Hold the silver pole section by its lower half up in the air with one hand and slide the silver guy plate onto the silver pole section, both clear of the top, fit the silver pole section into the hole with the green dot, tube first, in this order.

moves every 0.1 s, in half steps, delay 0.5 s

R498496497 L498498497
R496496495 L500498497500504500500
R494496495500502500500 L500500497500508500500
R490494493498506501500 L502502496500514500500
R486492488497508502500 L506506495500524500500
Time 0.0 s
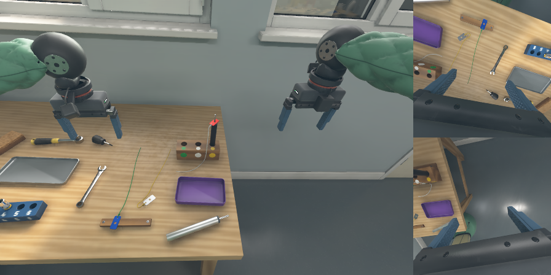C542 R568583359500600500600500509110e619525242 L425592352500600500400500491110e311556300

R480490483497510502500 L511508495500536500500
R472490479495514504500 L514512495500544500500
R468490476494518502500 L515514494502552499500
R464490474492520503500 L517518493502558499500e517520517
R462490471494520505500 L518518494500562500500
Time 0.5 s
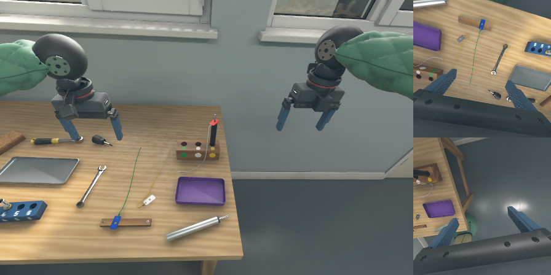C542 R566582358499600499600501506110e618524242 L426593352500600500400500502110e312557301

R464492472494520505484 L518516494500562500477
R464494472494520505500 L520518493500562500500
R463496473494520505460 L520518493500560500460
R461496474492518506463 L520520493500560500460e520524517
R461498474492518506483 L520518493500562500460e520524517
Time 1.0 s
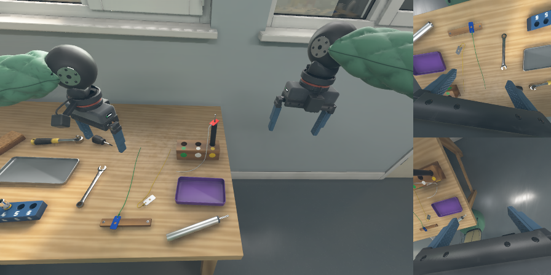C542 R558581352495600494599504489110e616520241 L430598351500600500413500550110e315562304

R463500473492520503500 L518518491500562500477e520526517
R463502473492520503500 L518518491500562500500e523526518
R462506471494520505500 L518518494500564500500e519526516
R463508473494520505500 L518518494500564500500
R463510473494520505500 L520518493502562499500
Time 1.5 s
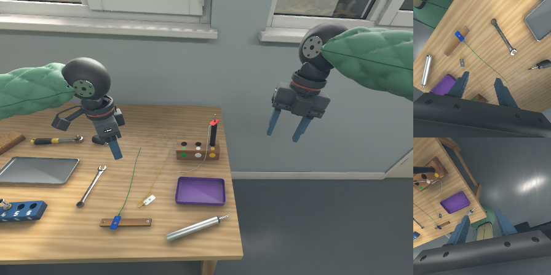C542 R547581345489599488595507469056e615517240 L437604349500600500461500592034e319568308

R463514473494520505500 L520518493502562499500
R461516474492520506500 L520518493500562500500
R461518474492520506500 L520518493500562500500e522518513
R461522474494520505500 L520518493500562500500
R463526473494520505500 L520516493500562500500
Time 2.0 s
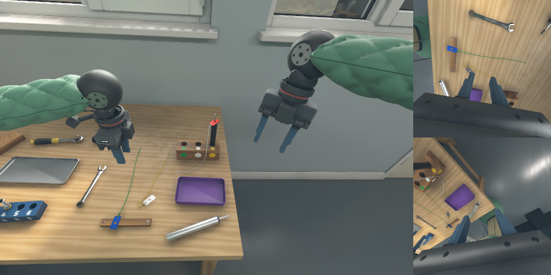C542 R538583339483597485588508453056e613515239 L442609348500600500514500599034e323574312

R463528473494520505500 L520518493500564500500
R464530474494520505500 L518518494500564500500
R462532476494520505500 L518518494500562500500
R461534474494520505500 L518518494500560500500e517520510
R461536474494520505500 L520518493500562500500e517518510
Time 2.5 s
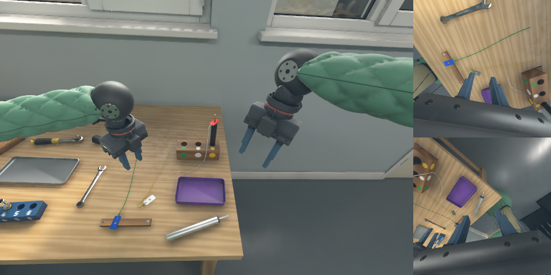C542 R528590332476595482577508437056e612514239 L448614347500600500566500575034e328579315

R464536474494520505500 L520516493502562499500e520520510
R463540473494520505500 L520518493502562499500e523522511
R461544474494520505500 L517518493500562500500e519520509
R462544476494520505500 L520518493500562500500
R462546476494520505500e507524537 L520520493500562500500
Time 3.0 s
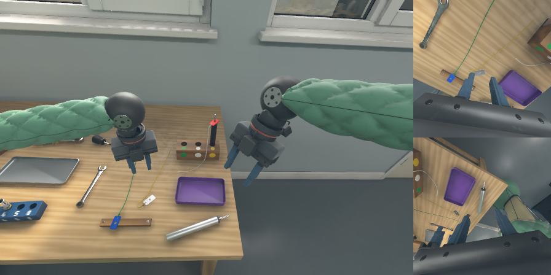C542 R519600326468593481563506423056e611513240 L453620346499600500597501526034e332584317

R463546477494518505500e515530544 L518520494500556500500
R466550478494516505500e503522545 L515526494500550500500
R467554479495512504500 L511532495499540498500
R469556481497510502500 L506532495499530498500
R472556486498506501500 L502534496500518500500
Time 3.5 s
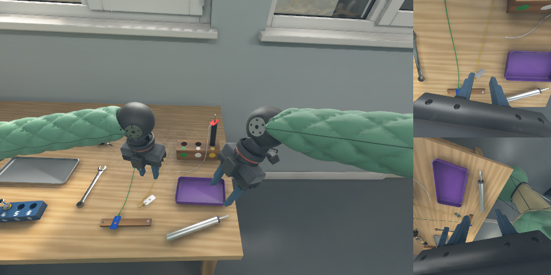C542 R508613319460590482546502411056e611515244 L459626344500600500593500462034e337588319

R479552488 L502536496502510499500
R482548489 L500536497
R486538491 L499530498
R489526495 L499518498
R492516496 L499510498
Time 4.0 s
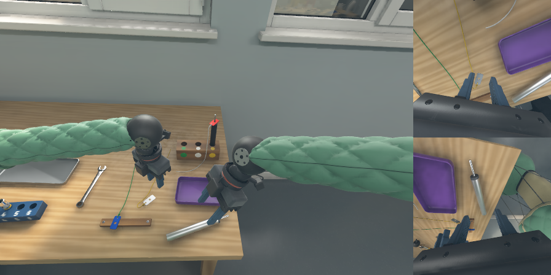C542 R500629315457588482538500407056e609517254 L462636344500600500578500437034e339593320

R495508496 L499504498500500500500
R498500497500502500500
hold
hold
hold
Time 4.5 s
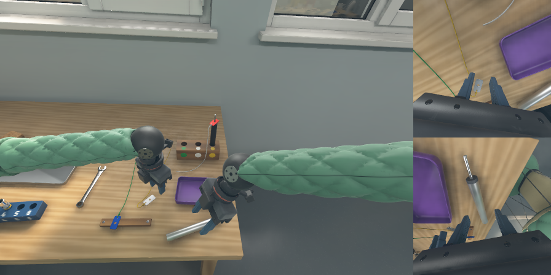C542 R497638314457588482538500407056e606518261 L462642344500600500577500437034e339598320

hold
L498496497
R498494497
L498494497
R498496497
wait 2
L498514497500502500493
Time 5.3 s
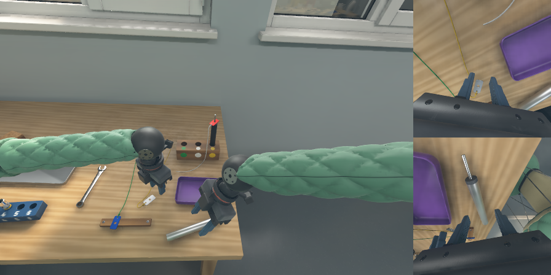C542 R497638313456588482537500407056e605518261 L462643344500600500577500436034e339598320

L496528495
L496528495500504500500
L495520496
L496514495
L495510494
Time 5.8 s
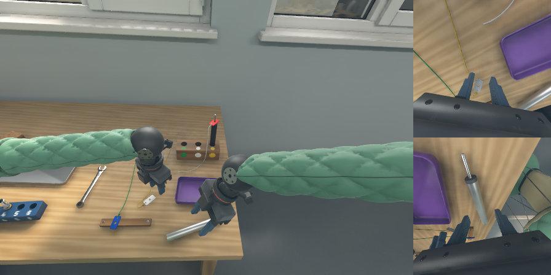C542 R497638313456588482537500407056e605518261 L462645343500600500577500436034e339599320

L493504490
R498498497 L491504487500502500500
R495504496 L485504483
R489514495 L482504479
R482526493 L481504477
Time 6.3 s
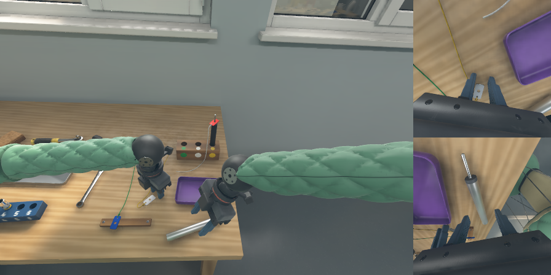C542 R497638313456588482537500407056e605518261 L461649343500600500576500435027e338602320

R480534493e489524545 L481504477
R481536491e498538544 L482504479
R484530492e497532537 L485504483
R488518494e492518530 L489506485
R492510496e492510523
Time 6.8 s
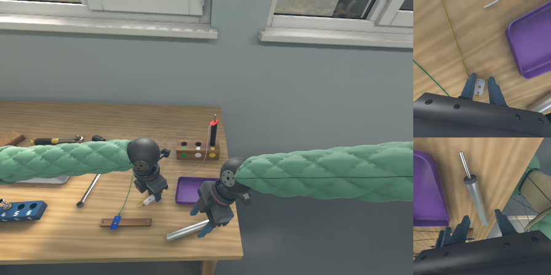C542 R494642312456588482537500407056e603518265 L458649339501600501575500434027e334602318

R496500498 L498496497500500500500
hold
hold
hold
R500498497
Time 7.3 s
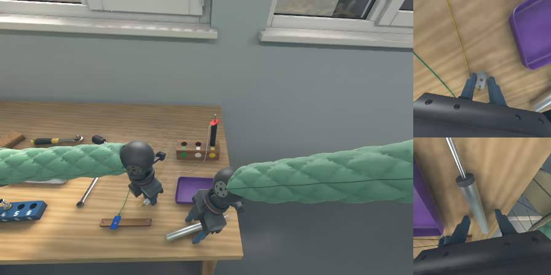C542 R492647311456588483537500407056e602521270 L456649337501600501575500434027e332603317

R500498497500500500460 L499496498500500500473
R499496498500500500460
R496496498500500500460 L499498498
R498498497500500500465 L499498498
hold
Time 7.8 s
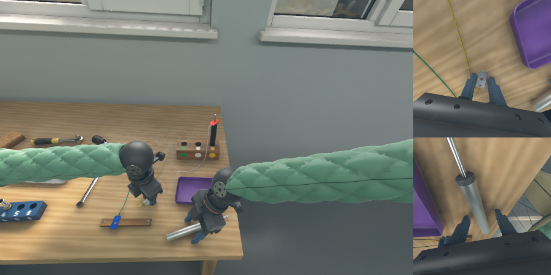C542 R492648311456588482537500407056e602522271 L456649337501600501575500434027e332603317

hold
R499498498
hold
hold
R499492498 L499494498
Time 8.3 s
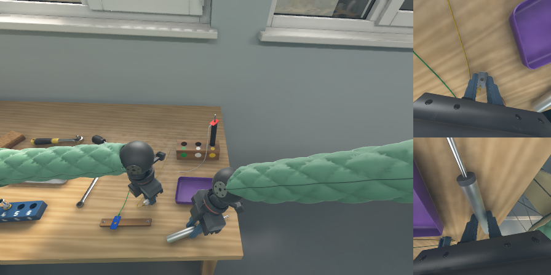C542 R492648311456588482537500407020e603522271 L456649337501600501575500434019e332603317

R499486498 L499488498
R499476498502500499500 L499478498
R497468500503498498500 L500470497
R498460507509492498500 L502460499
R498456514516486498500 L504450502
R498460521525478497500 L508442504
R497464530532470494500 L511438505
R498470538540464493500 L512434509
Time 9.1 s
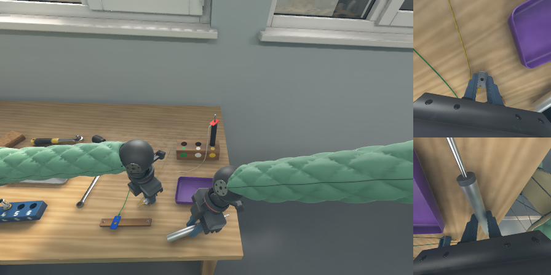C542 R492645312457588483537500407020e603520268 L456646337501600501575500434019e332601317

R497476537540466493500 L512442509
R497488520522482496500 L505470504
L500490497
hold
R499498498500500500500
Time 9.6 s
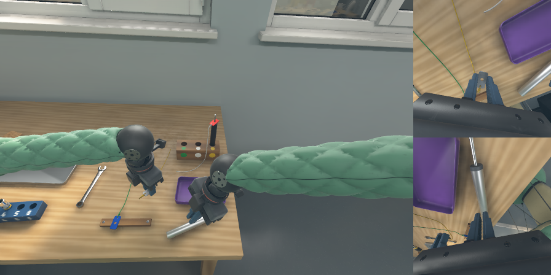C542 R492635318462592494555517418000e602514263 L458633338501600501575500434019e335593319

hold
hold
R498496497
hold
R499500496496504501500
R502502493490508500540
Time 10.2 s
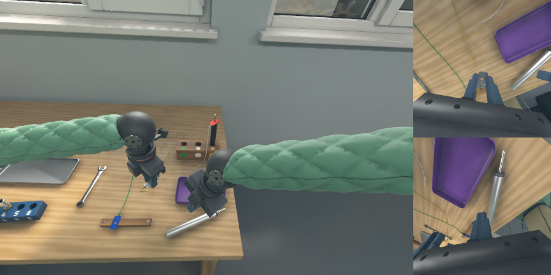C542 R492633322464593502564527428000e600513263 L460627339501600501575500434019e337591319

R506506491484510502540
R507508490478514504540
R509512488472520503529
R509512486471520504500
R508510487474518505500
R507506490480516503500
R504502492486510501500
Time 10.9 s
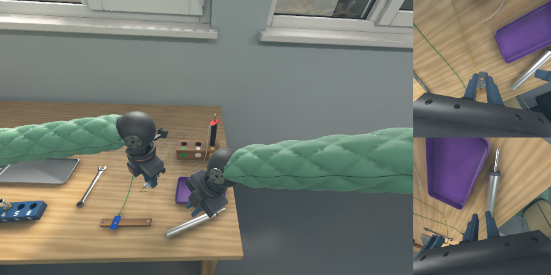C542 R492635320463593496559520422038e603517264 L460627339501600501575500434019e337591319

R501502494490506500500
hold
hold
hold
R496504495
